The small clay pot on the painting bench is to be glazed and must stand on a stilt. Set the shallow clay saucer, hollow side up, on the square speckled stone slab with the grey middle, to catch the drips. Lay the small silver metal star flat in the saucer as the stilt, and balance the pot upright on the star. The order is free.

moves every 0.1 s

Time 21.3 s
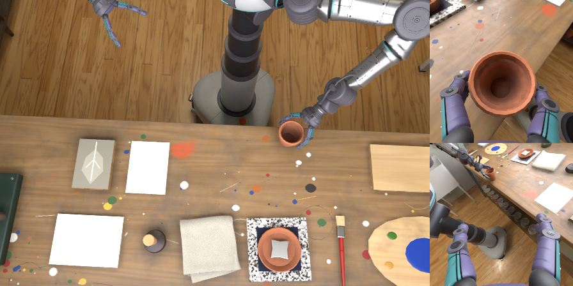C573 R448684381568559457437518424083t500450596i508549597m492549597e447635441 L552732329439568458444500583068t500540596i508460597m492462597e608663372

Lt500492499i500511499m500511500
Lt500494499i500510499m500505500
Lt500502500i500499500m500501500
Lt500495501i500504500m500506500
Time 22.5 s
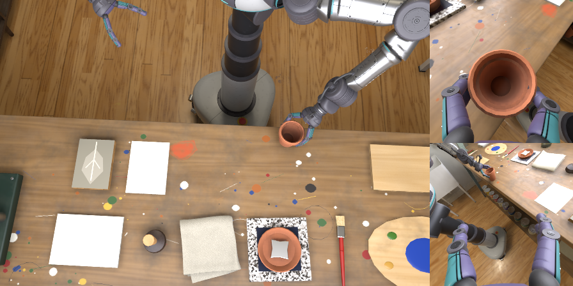C573 R448684381568559457437518424083t500450596i508549597m492549597e447635441 L552732329439568459444500583054t500533596i508467597m492470597e607662371

L500500500e497494494
Le495491491
Le492489488
L500495500e492486491
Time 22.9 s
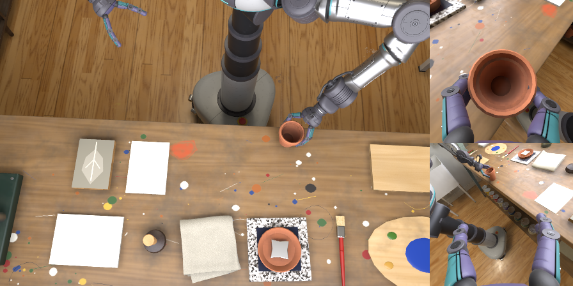C573 R448684381568559457437518424083t500450596i508549597m492549597e447635441 L552732329439568458444500583054t500533596i508467597m492470597e605659368

L500485500e495483501
L500474497500499500500e496478509
L498465490500496500500
L497468485500495500500e504495520
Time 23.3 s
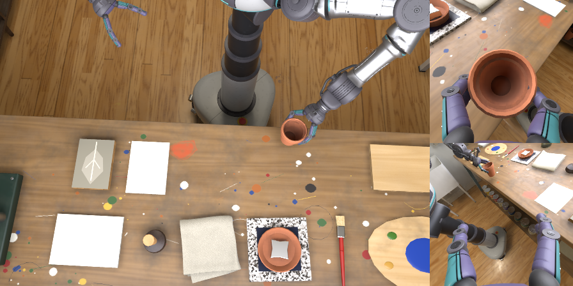C573 R448684381568559457437518424083t500450596i508549597m492549597e448635441 L552723327440568457442500581054t500533596i508467597m492470597e603651371

L497481483500494501500e515521520
L497493482500494501500e515534511
L497497481500493500500e508529500
L497498481500493500500
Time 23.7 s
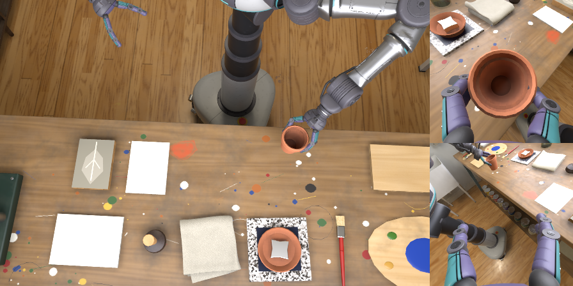C573 R448684381568559457437518424083t500450596i508549597m492549597e448635441 L550718320444568452435500576053t500533596i508467597m492470597e608661375

L497498478500492500500
L495500466500488500500
L493501454500484500500
L491501448499483500500
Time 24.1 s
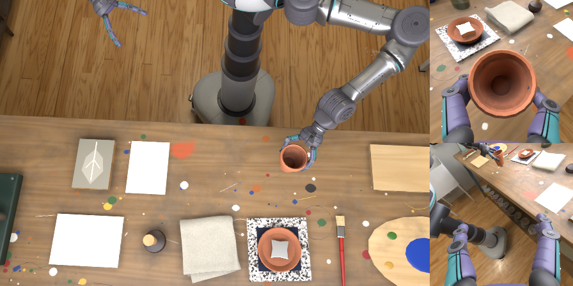C573 R448684381568559457437518424083t500450596i508549597m492549597e448635441 L548718305453568443423500564053t500533596i508467597m492470597e606670366

L491501448499482500500
L491501449500482500500
L491501448500482500500
L492502448500482500500
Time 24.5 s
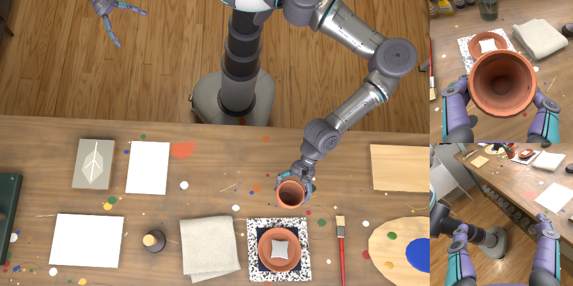C573 R448684381568559457437518424083t500450596i508549597m492549597e448635441 L545718283469567433409500541053t500533596i508467597m492470597e595675350

L492502448500482500500
L491502450500482500500
L492502453500484500500
L493502462500487500500
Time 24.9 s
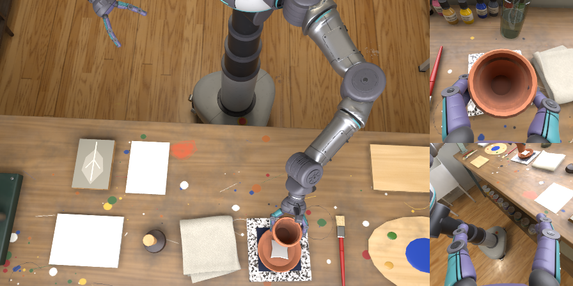C573 R448684381568559457437518424083t500450596i508549597m492549597e448635441 L542719261487568427401500517053t500533596i508467597m492470597e577676337

L495502473500491499500
L498501487500495499500
L500500496
hold
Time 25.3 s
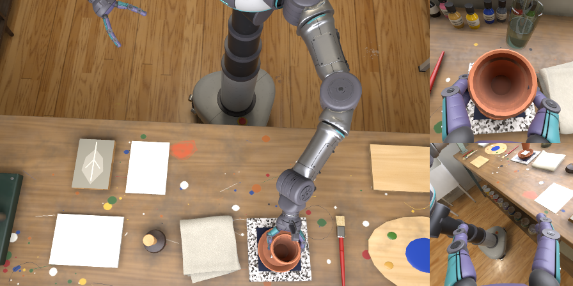C573 R448684381568559457437518424083t500450596i508549597m492549597e448635441 L540720254494568427400501508053t500533596i508467597m492470597e567677333

hold
L500506501
L500512501
L500512501
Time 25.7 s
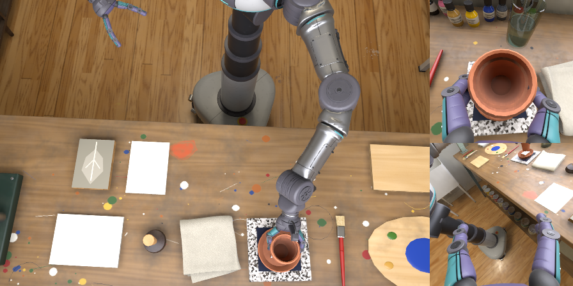C573 R448684381568559457437518424083t500450596i508549597m492549597e448635441 L540722254494568427400501508053t500533596i508467597m492470597e567678333

L501509501
L500507500
L500506500
hold
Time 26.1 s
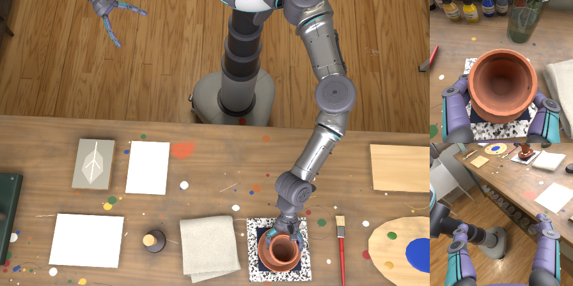C573 R448684381568559457437518424083t500450596i508549597m492549597e448635441 L540726254494568427400501508053t500533596i508468596m492470597e566679333

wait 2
Lt500484499i500516499m500515498
Lt500495500i500505500m500505500
Lt500501500i500499500m500499500
hold
Lm500499500
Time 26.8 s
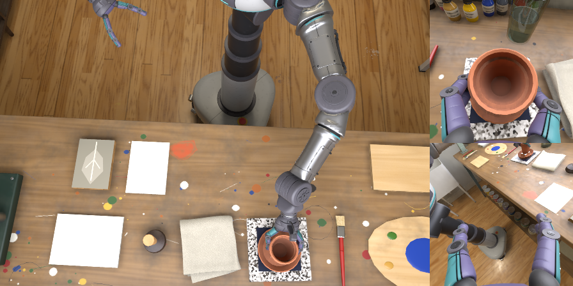C573 R448684381568559457437518424083t500450596i508549597m492549597e448635441 L540726254494568427400501508057t500536596i508465596m492469596e566679333

Lt500500501i500500501m500499500
Lt500502500i500498500m500497500
Lt500506500i500494500m500492500
Lt500511499i500491500m500489500
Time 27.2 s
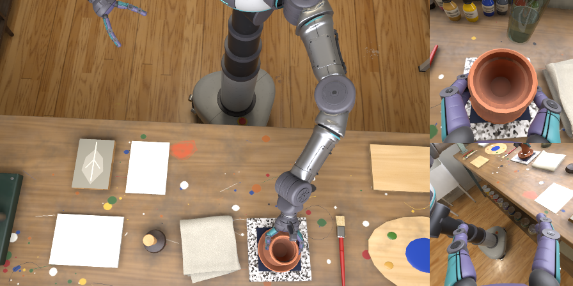C573 R448684381568559457437518424083t500450596i508549597m492549597e448635441 L540726254494568427400501508062t500538596i508463597m492465597e566679333

Lt500511500i500489500m500488500
Lt500507500i500493500m500491500
hold
hold
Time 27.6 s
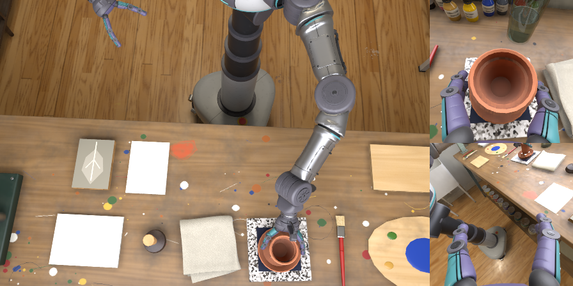C573 R448684381568559457437518424083t500450596i508549597m492549597e448635441 L541726254494568427400501508083t500548596i508453597m492453597e566679333

hold
L500499501
L501493505
L501485510
L501475514
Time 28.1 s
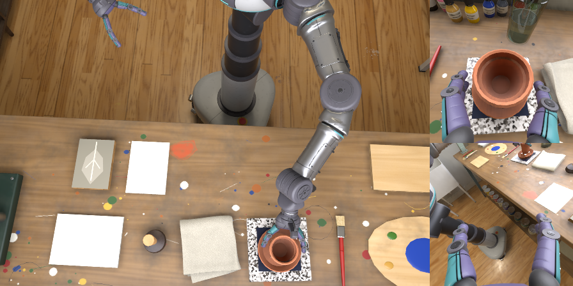C573 R448684381568559457437518424083t500450596i508549597m492549597e448635441 L541723256494568427400501508083t500549596i508453597m492452597e569678334

L501468517
L502468521
L502471525
L502474526
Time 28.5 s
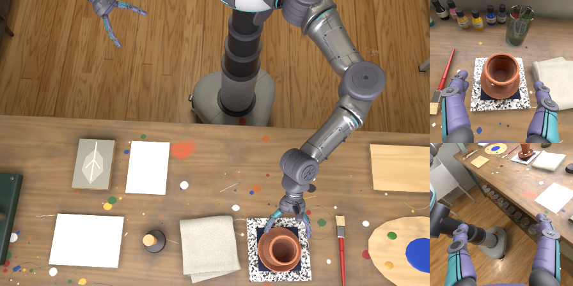C573 R448684381568559457437518424083t500450596i508549597m492549597e448635441 L541710265494568426400501508083t500549596i508453597m492452597e580674338

L502476525
L502480520
L501486514
L500492507
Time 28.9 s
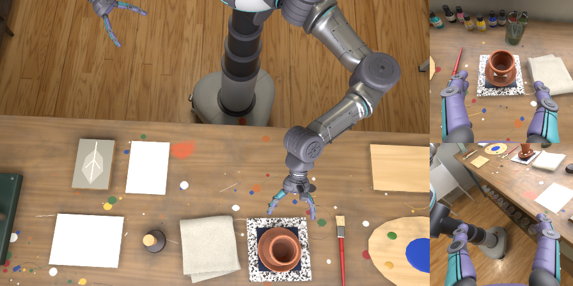C573 R448684381568559457437518424083t500450596i508549597m492549597e448635441 L542702273494568426400501508083t500549596i508453597m492452597e586674342

hold
hold
hold
hold
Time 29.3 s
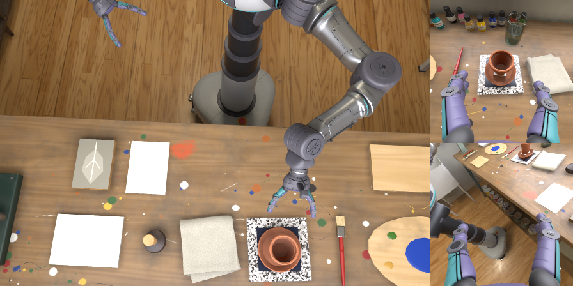C573 R448684381568559457437518424083t500450596i508549597m492549597e448635441 L542701274494568427400501508083t500549596i508453597m492452597e586674342

L500500501
hold
hold
hold
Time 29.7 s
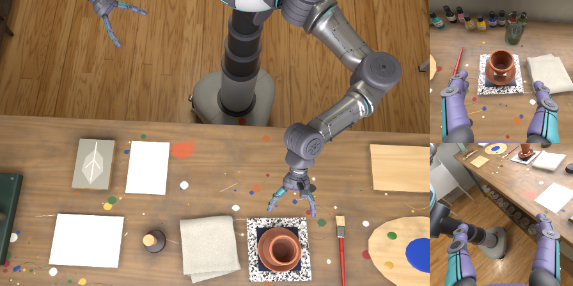C573 R448684381568559457437518424083t500450596i508549597m492549597e448635441 L542701274494568427400501508083t500549596i508453597m492452597e586674342

done
